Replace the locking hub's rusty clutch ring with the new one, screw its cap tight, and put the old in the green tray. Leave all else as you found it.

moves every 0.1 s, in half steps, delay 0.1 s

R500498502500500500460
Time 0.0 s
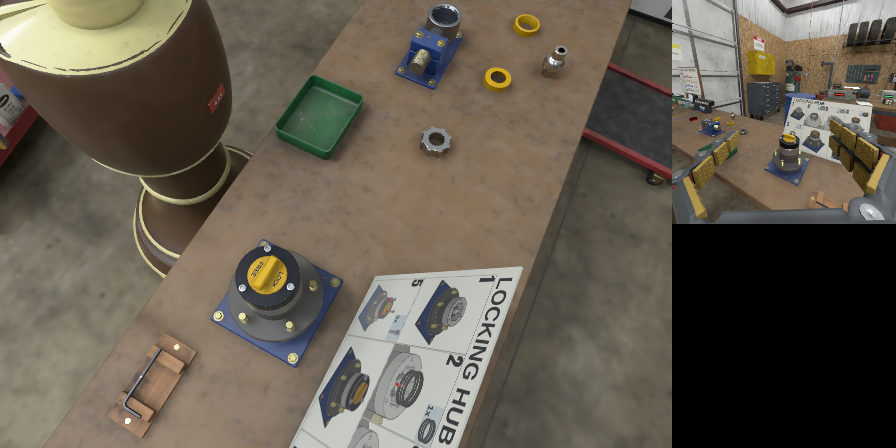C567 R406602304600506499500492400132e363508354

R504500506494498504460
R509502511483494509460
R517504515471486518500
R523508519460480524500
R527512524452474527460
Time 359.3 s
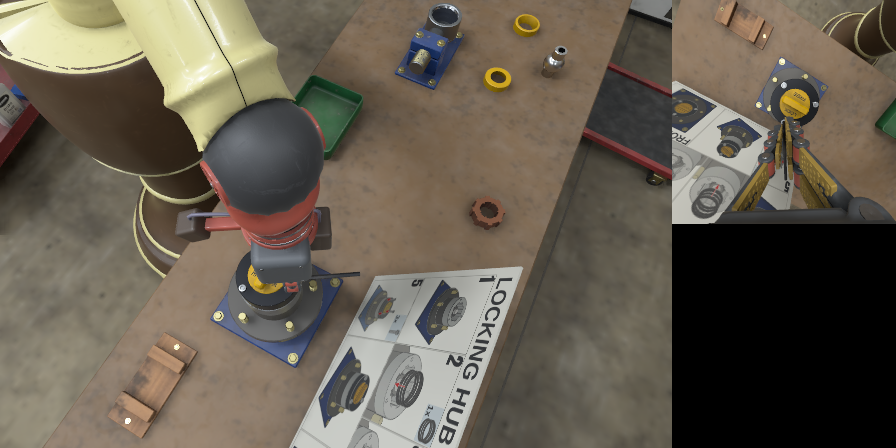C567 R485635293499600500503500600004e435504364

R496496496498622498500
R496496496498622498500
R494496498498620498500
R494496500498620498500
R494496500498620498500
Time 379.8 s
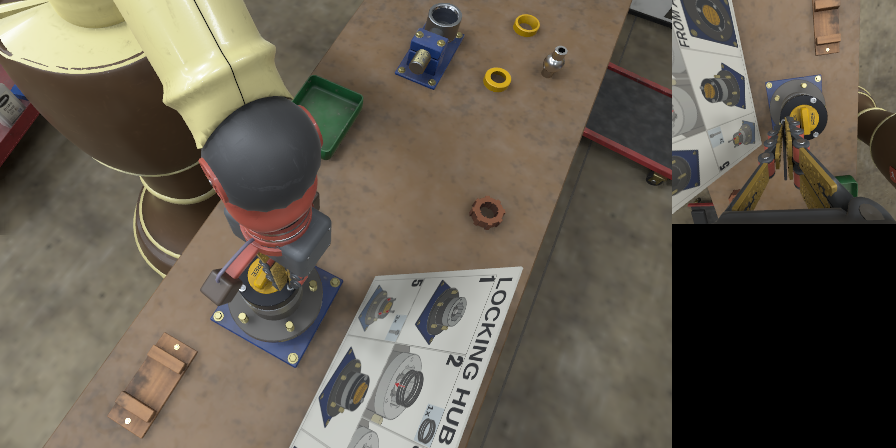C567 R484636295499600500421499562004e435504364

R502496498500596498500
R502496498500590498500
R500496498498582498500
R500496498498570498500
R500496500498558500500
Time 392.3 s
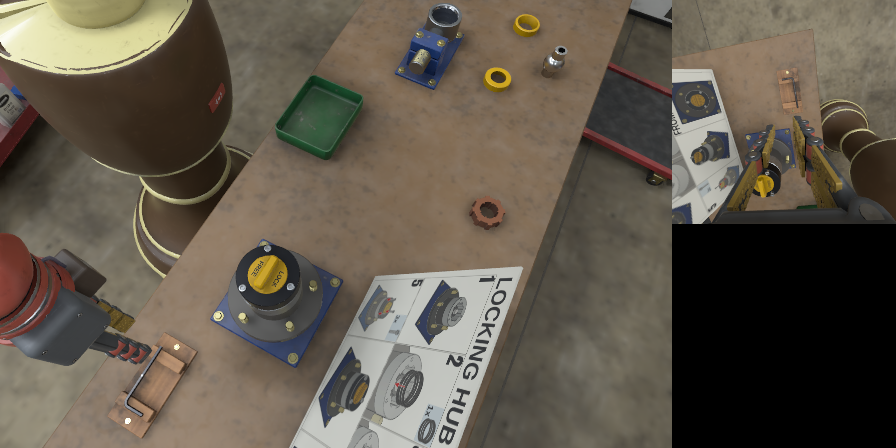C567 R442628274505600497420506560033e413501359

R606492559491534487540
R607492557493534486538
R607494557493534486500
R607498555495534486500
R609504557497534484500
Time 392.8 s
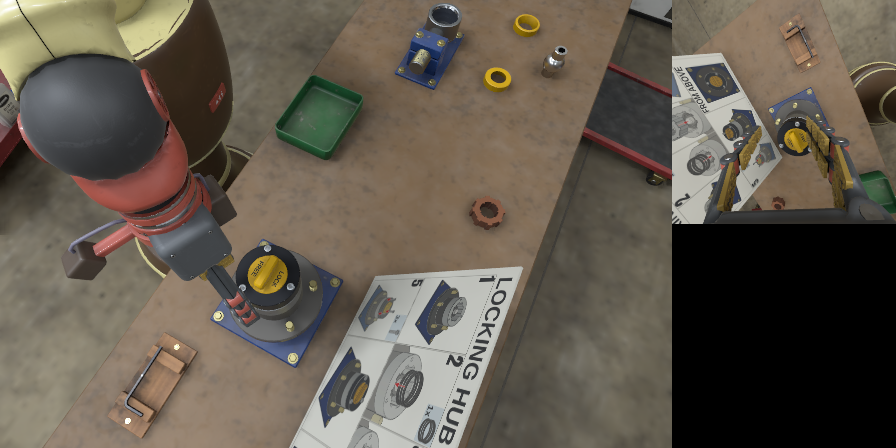C567 R470627289512598487444518581077e420496372

R609508557497534484500
R607512557499532484500
R607516557501532484500
R607520557503532484500
R607526555505530484500
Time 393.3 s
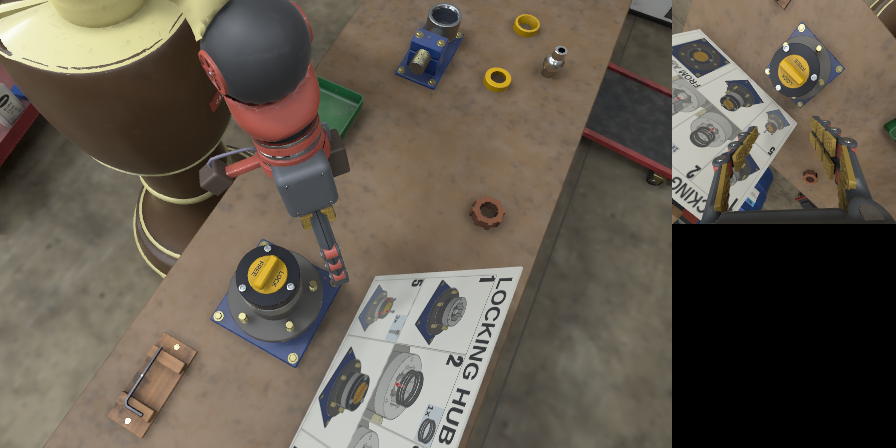C567 R499631305519596481474524594084e430496378

R605530555505530482500
R603534555507530484500
R603536555509528485500
R603540555511528485500
R599544554511528485500
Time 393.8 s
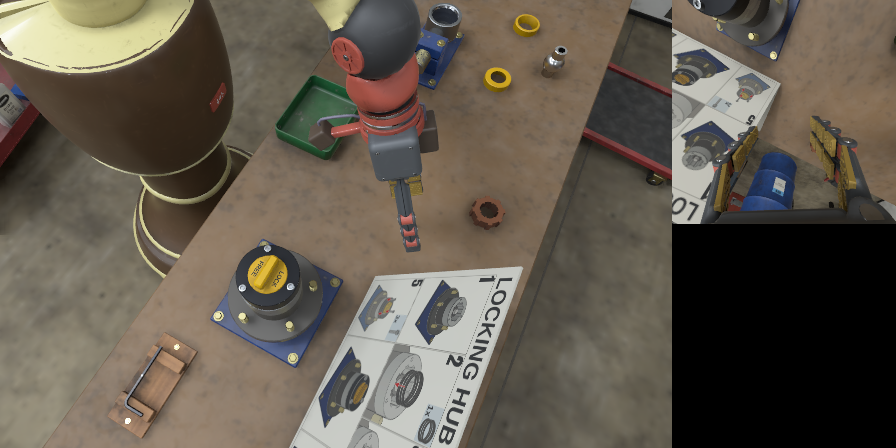C567 R526640319526595480504519598084e444502380

R599546552511528485500
R599546552513528485500
R599544552513528485500
R595542550513526487500
R578540541511520489500
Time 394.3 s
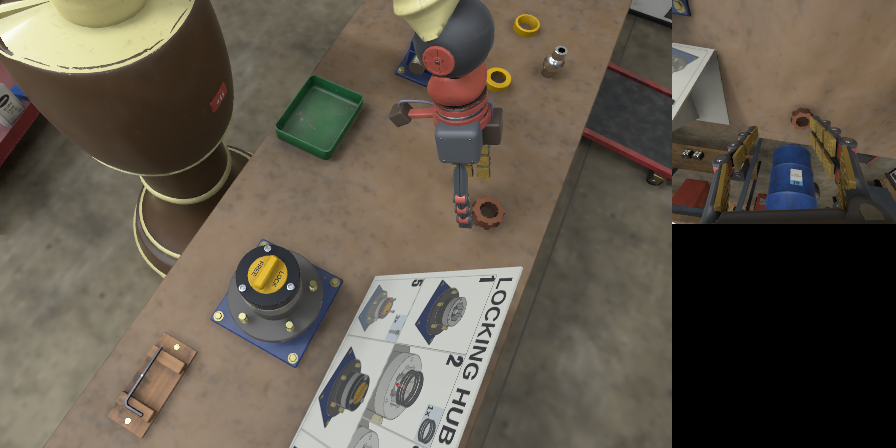C567 R552653334531593483532507595084e461513381

R556536530509516491500
R531532516
R512530505502502496500
R500520500
R496506500500500498500
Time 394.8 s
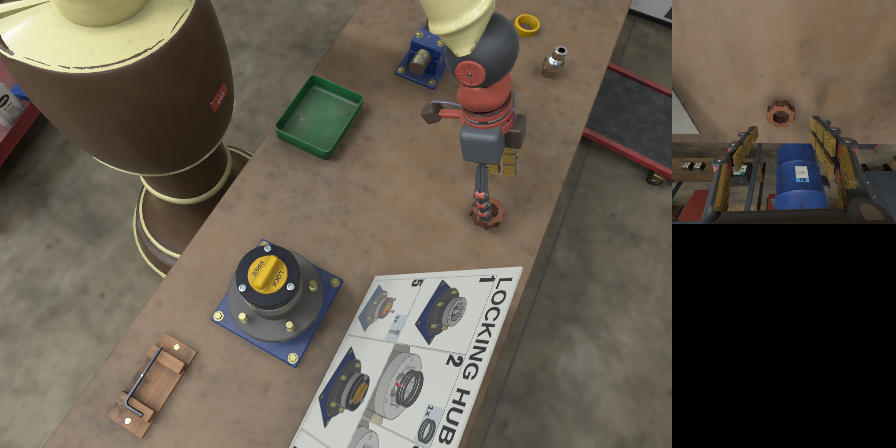C567 R563663340534593485541500591084e471523382

hold
hold
R498498500
hold
hold
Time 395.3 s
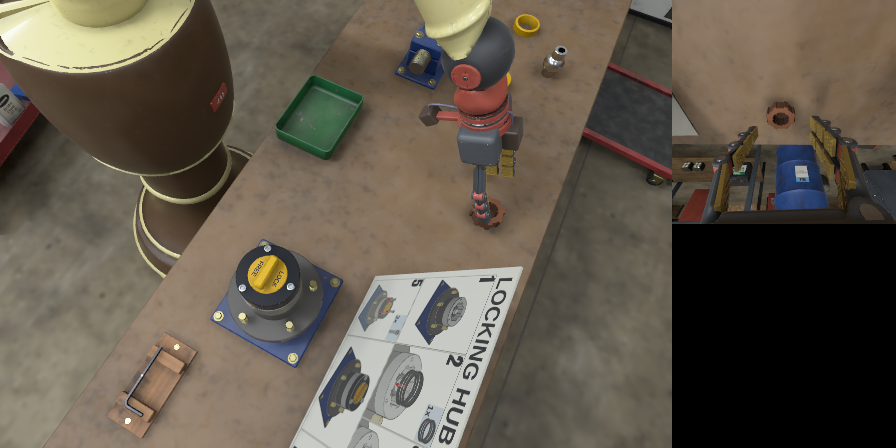C567 R563663340534593485541500591084e471523382

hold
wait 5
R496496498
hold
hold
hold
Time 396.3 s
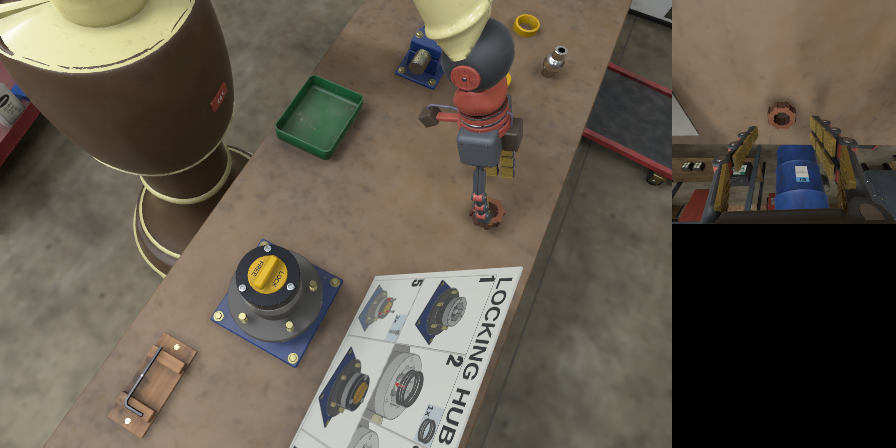C567 R563663339534593485541500591084e471523382

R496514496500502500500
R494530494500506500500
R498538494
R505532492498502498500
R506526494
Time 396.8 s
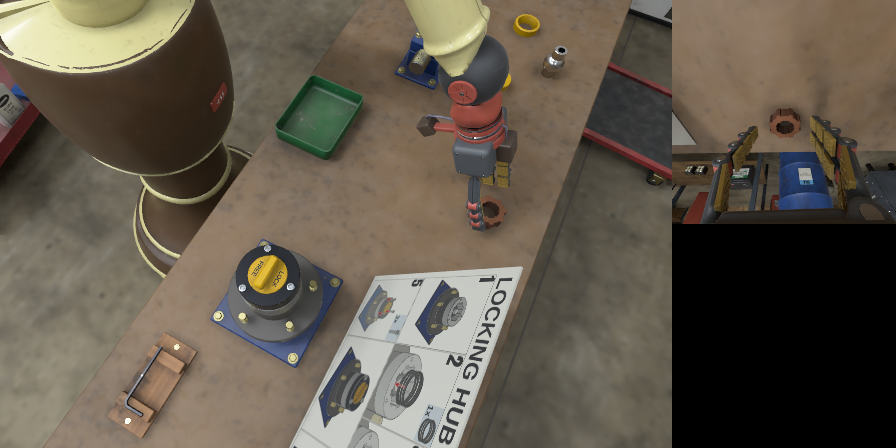C567 R563670338534593484544500590084e473527380

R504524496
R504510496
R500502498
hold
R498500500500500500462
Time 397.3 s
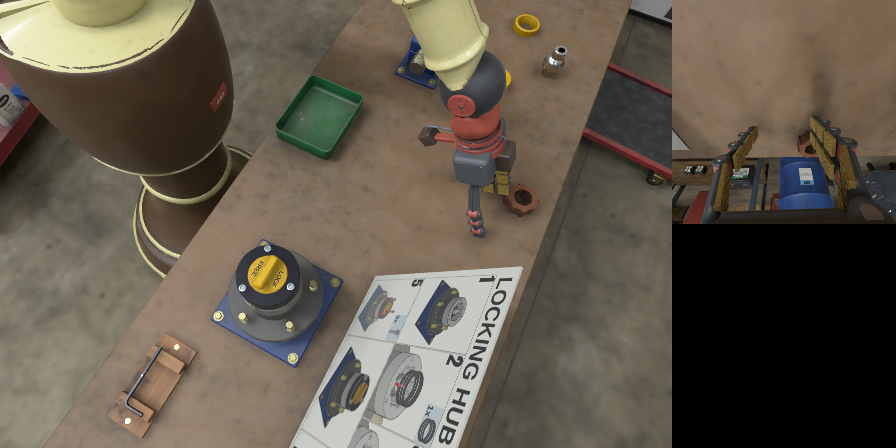C567 R564674337534592483544500590084e476531379

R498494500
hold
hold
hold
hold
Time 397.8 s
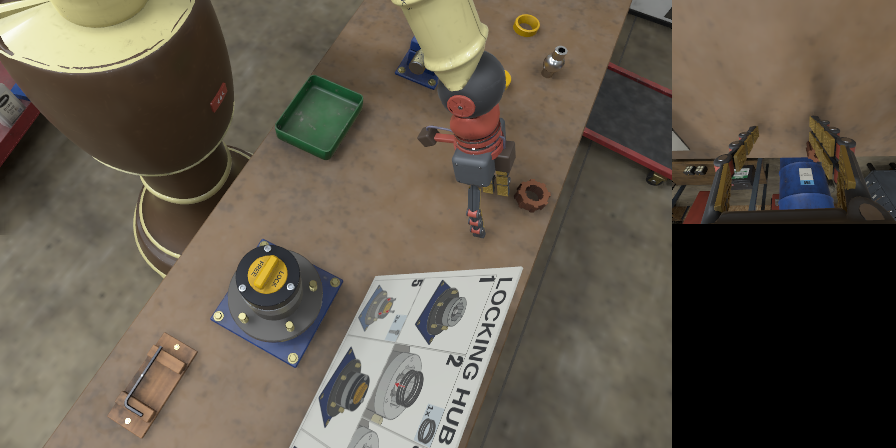C567 R564674337534592483544500590079e476531379

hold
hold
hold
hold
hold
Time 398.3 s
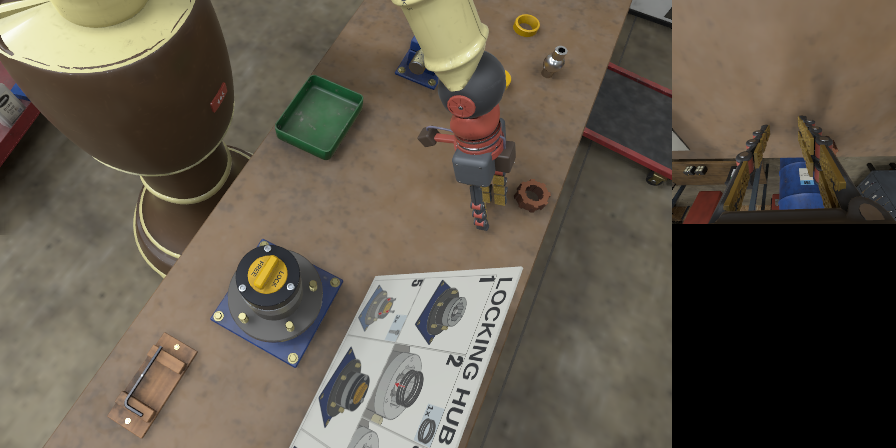C567 R564674337534592483544500590046e476531379

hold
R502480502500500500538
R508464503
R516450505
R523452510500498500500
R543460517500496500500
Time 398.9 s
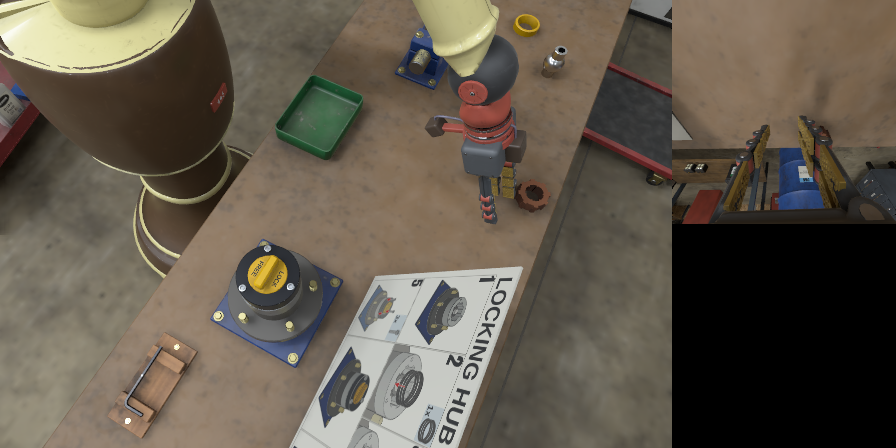C567 R567667338535592483544500590046e475528380

R559478522500492500500
R569490522500490498500
R567496522498492496500
R551494517498494496500
R531494514500494498500
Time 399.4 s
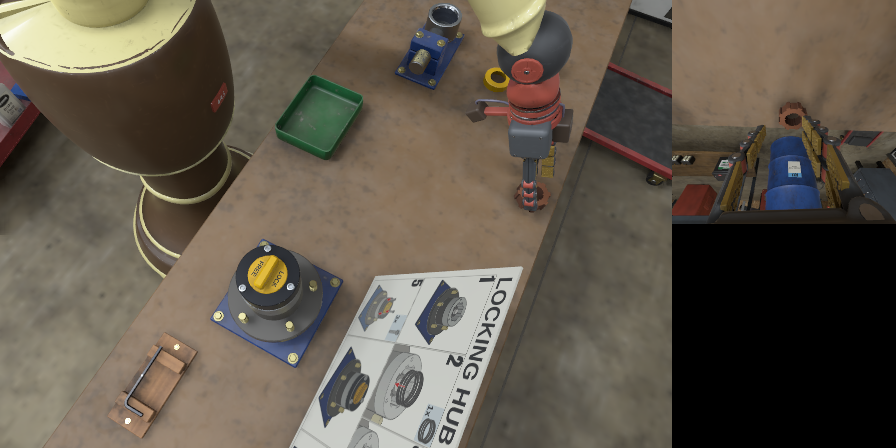C567 R583663344536592485538500593063e480531383

R514494505
R502496500
hold
hold
hold
hold
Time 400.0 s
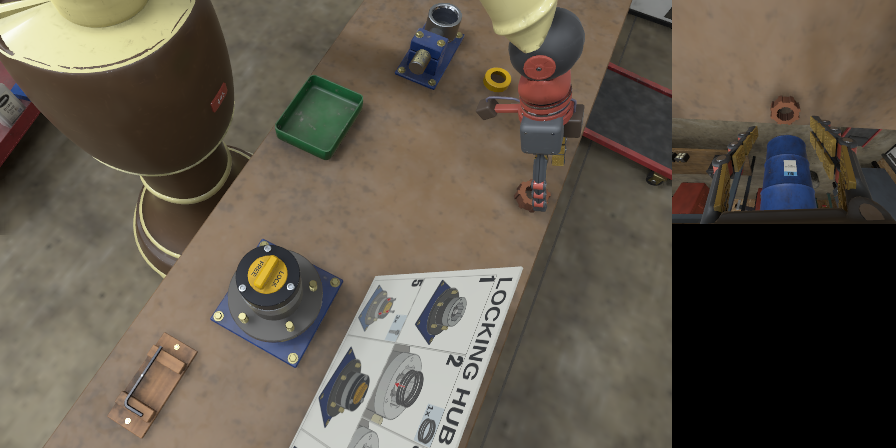C567 R586663345537592486536500593084e482533384

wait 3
R492510505500508500500
R487526511500514500500
R489536511500514500500
R498532506500510498500
R502528498
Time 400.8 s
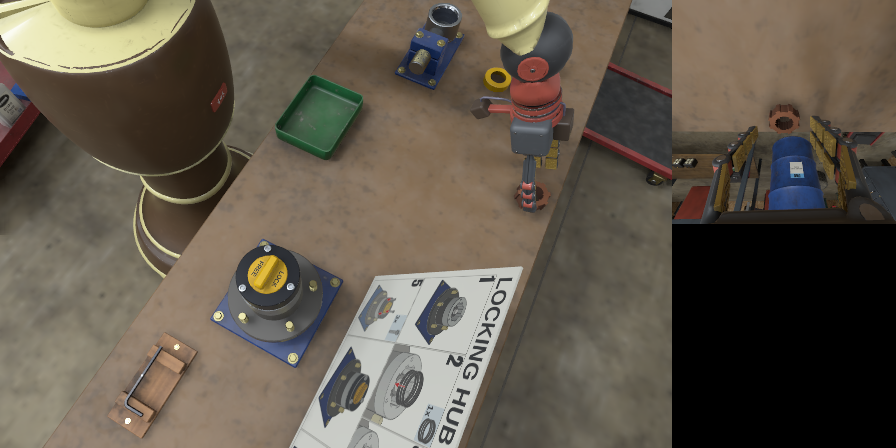C567 R585668347536592483543500590084e484535385

R504522494
R502512496
hold
hold
R496494500500500500462
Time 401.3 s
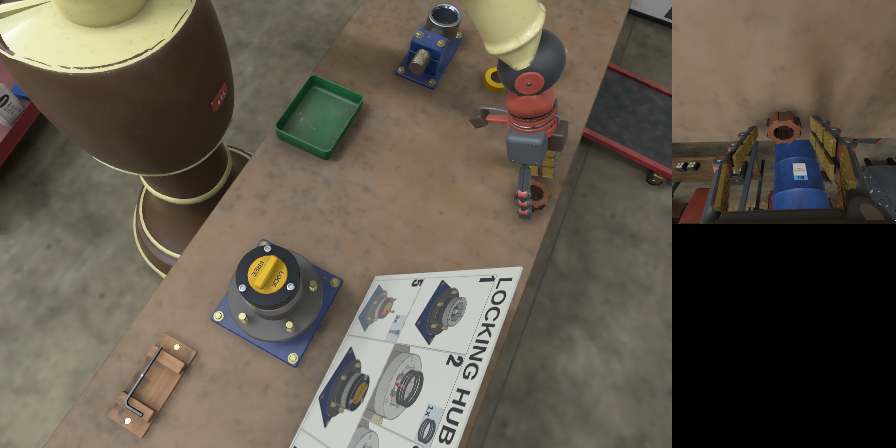C567 R586674346536592482545500590084e486539385

hold
hold
hold
hold
hold
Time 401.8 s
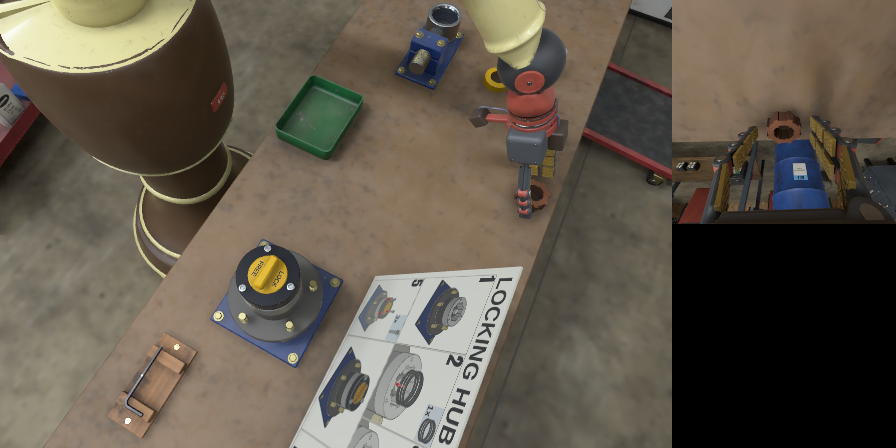C567 R586674346536592482545500590082e486539385

hold
hold
hold
hold
hold
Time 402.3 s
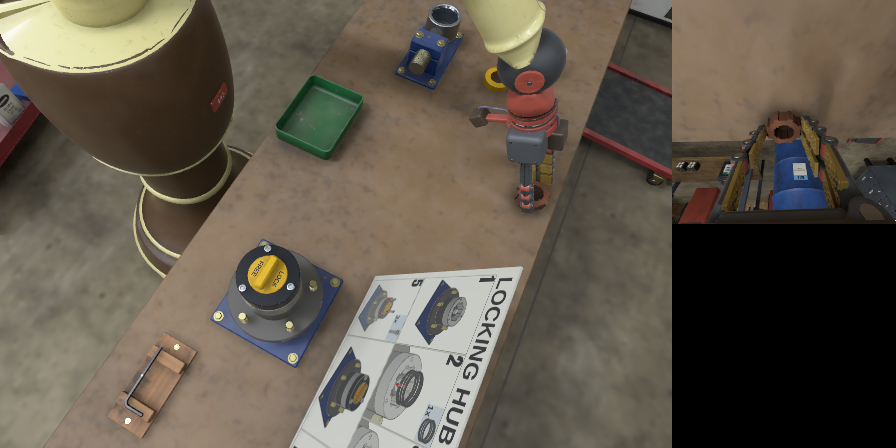C567 R586674346536592482545500590055e486539385

hold
hold
hold
R498476500
R496454500
R486436505
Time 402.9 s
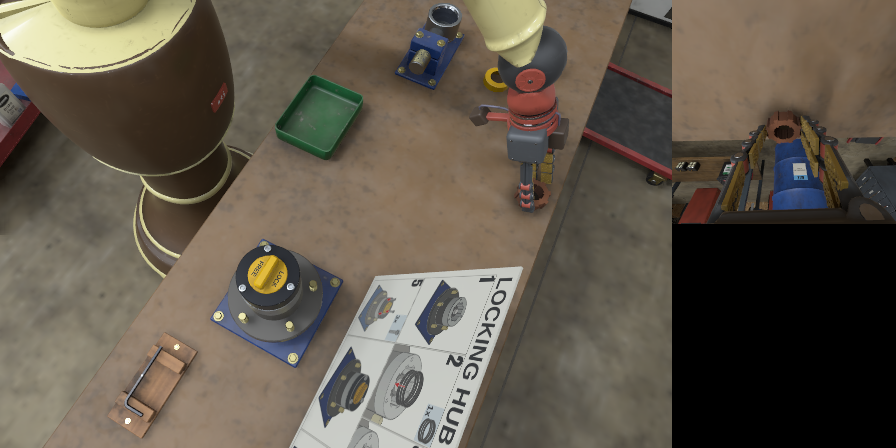C567 R586671347536592482545500590055e485539385

R467438514500498500500
R442452526500496500500
R419468537500496500500
R401478546502496500500
R393478549502494500500
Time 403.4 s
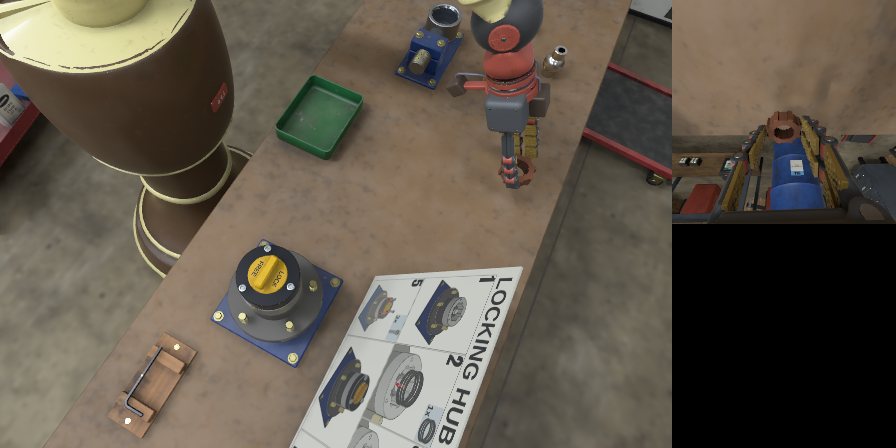C567 R572660353537591483542500591055e475524389

R389480551502494502500
R388484553502494502500
R388486553502494502500
R389490551
R387494551500496502500
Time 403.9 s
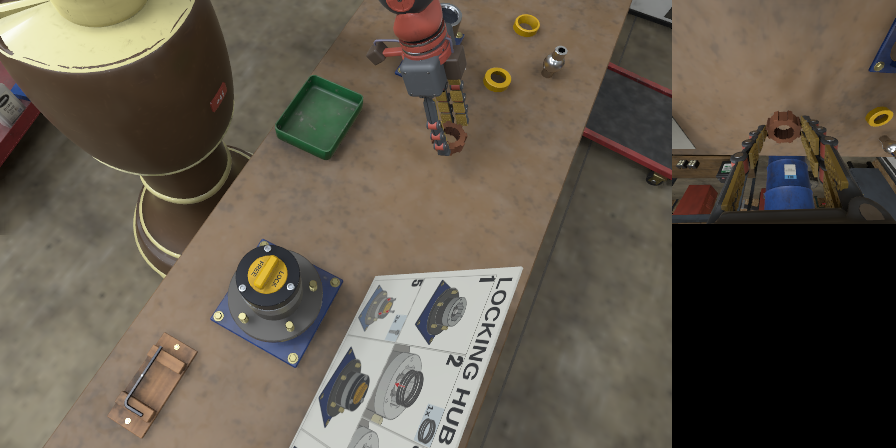C567 R543656366538591486537499593055e458509396

R386498553500494502500
R388500553500494502500
R388504553500494502500
R390506553500494502500
R393508551500496502500
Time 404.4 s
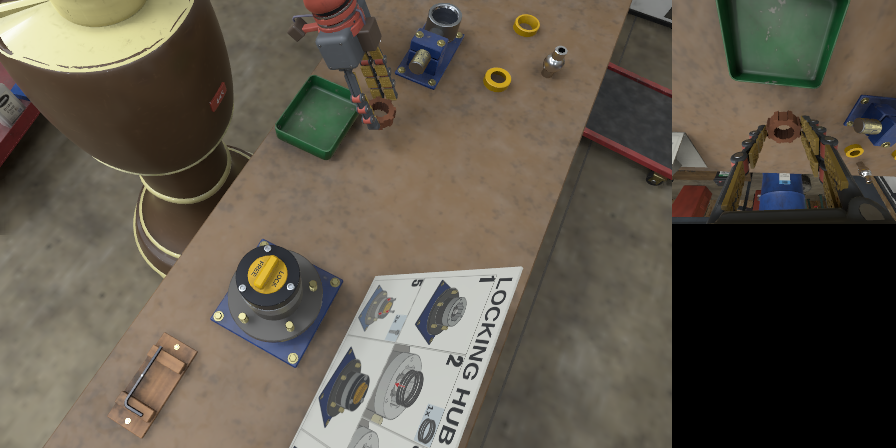C567 R513657379538591487532500595055e440501403

R407506544500496502500
R428506535
R457508521
R479512511500498500500
R492508503
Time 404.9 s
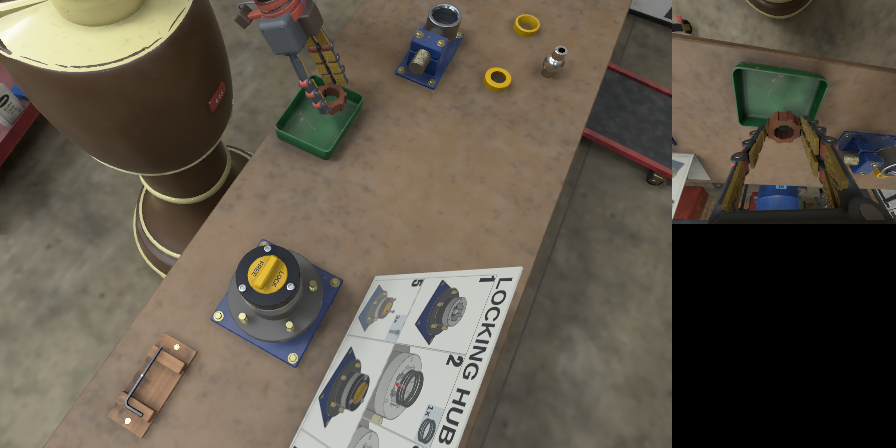C567 R494659388538592488530500595055e428499408

hold
hold
hold
hold
hold
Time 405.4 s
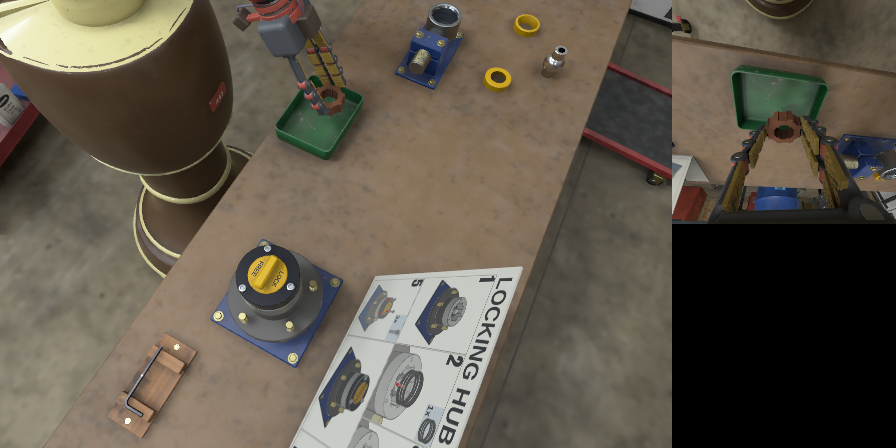C567 R494660388538592488529500596055e429500408

hold
hold
R491508491500504500500
R485522485502506500500
R487536487
R494538494
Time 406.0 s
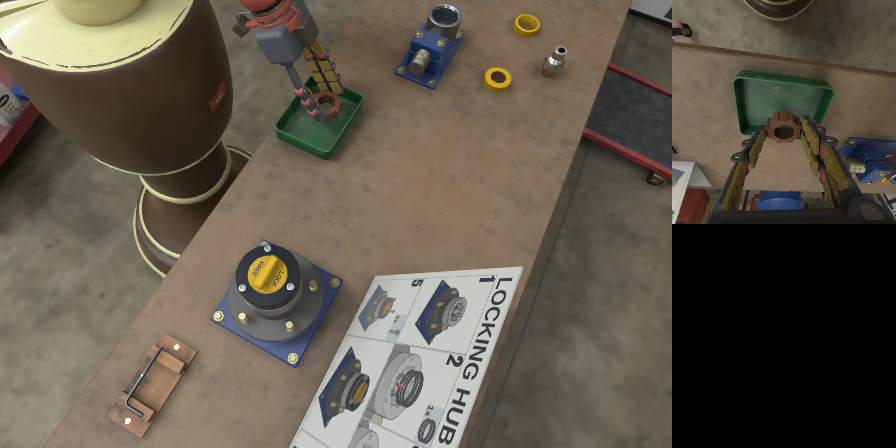C567 R492664386538592488532499595055e431501406

R498534498
R498522500
R496508500
hold
R496496500
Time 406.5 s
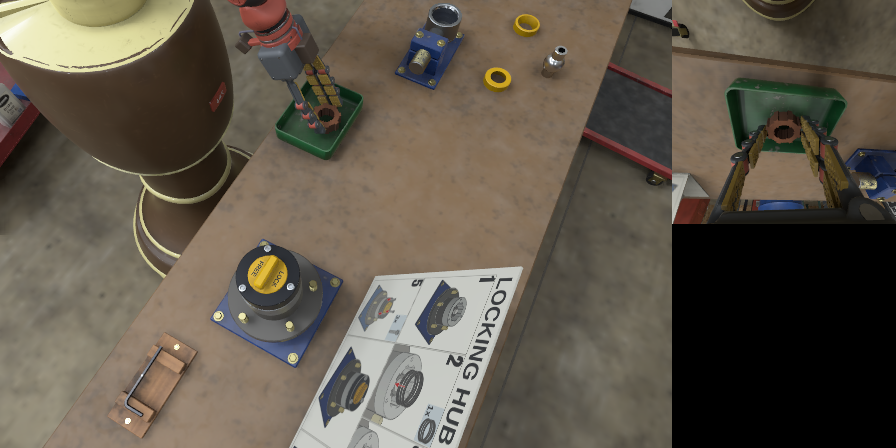C567 R492672386538592488532500595055e438507404

hold
hold
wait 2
R498498500
R498502500
R498502500
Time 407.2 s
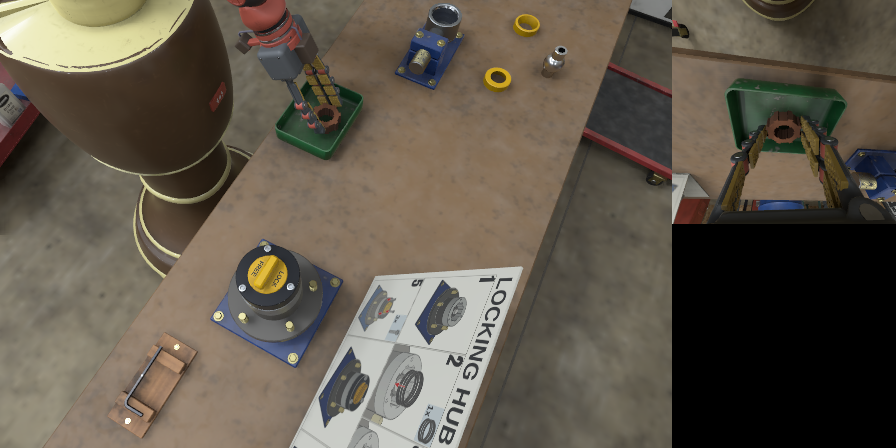C567 R492672386538592488532500595055e438507404

R498502498
R498502498
R498496500
hold
hold
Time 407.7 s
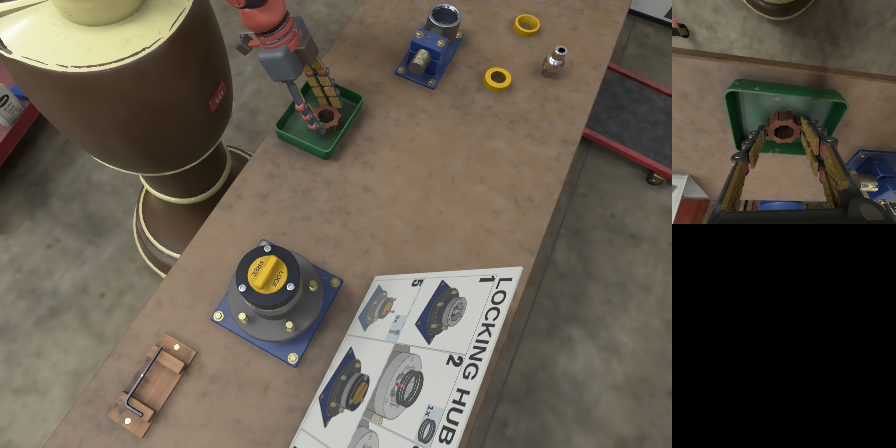C567 R492672386538592487532500595055e439508403

R496496500
hold
hold
R498498498500500500513
hold
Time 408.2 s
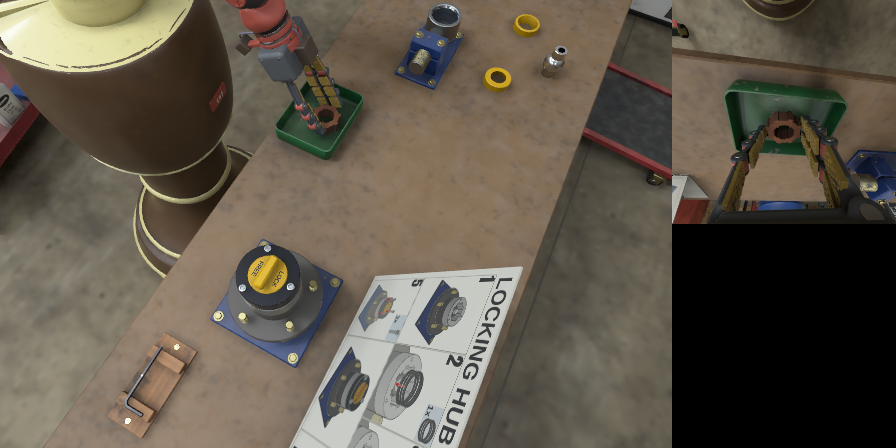C567 R492672386538592488532500595055e439508403

hold
hold
hold
R498496500
hold
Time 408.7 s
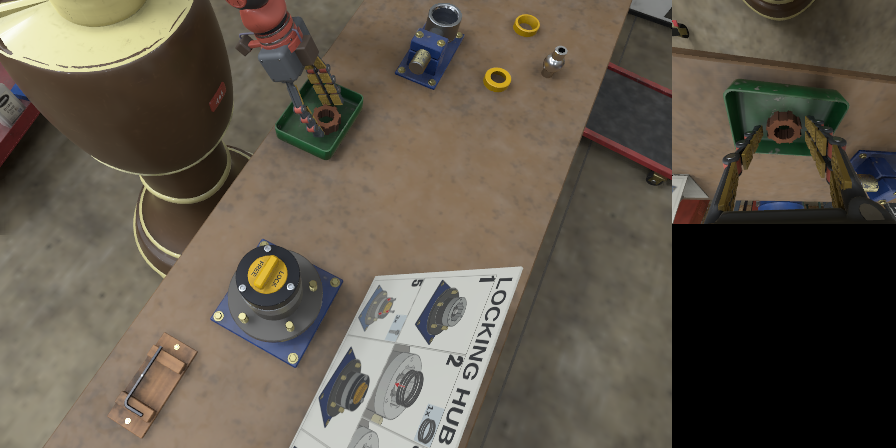C567 R492673386538592487532500595068e439508403

hold
R496494500
R494478500
R490456501
R488426503
R486406503500500500540
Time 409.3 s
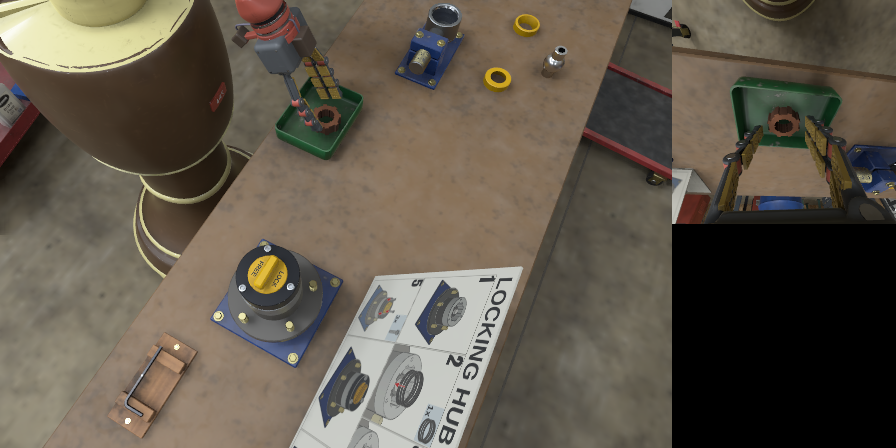C567 R491666386538592488532500595068e435504405

R490400501500500500540e402448536
R492404499500502500540e397462538
R496404498500502502540e395474539
R500402498500500502540e404478536
R500416498500500500540e424484527
